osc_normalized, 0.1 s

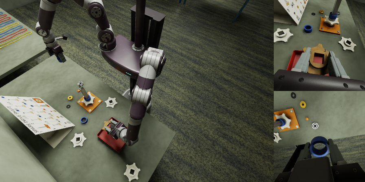R 325 -394 315, 0 1 -100, -3 -100 -1, 47. L 461 139 127, -2 -83 -56, -100 3 0, 46. Base. Camera 585 408 1001, -45 -27 -85, -57 82 4

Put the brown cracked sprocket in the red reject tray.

[0.000, 0.000, 0.000, 0.000, 0.000, 0.000, 0.22, 0.004, 0.027, -0.020, 0.000, 0.000, 0.000, 0.24, 0.000, 0.000, 0.000]
